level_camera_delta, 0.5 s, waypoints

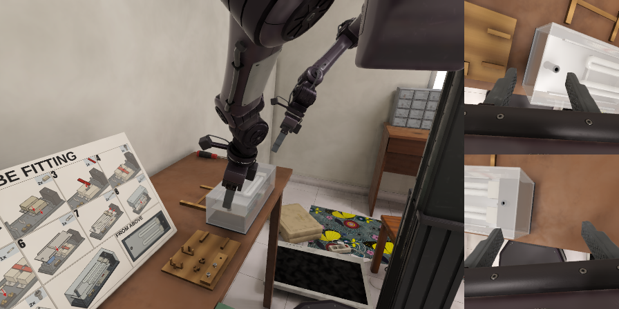R 170 311 930, -43 90 -7, 21 18 96, 104. L 2 335 606, -17 93 31, 21 -27 94, 64. Base. Camera 454, 1 35 94, 100 -2 0

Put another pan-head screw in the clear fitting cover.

R563490573520494498500 L491509454496454481462 B500500500
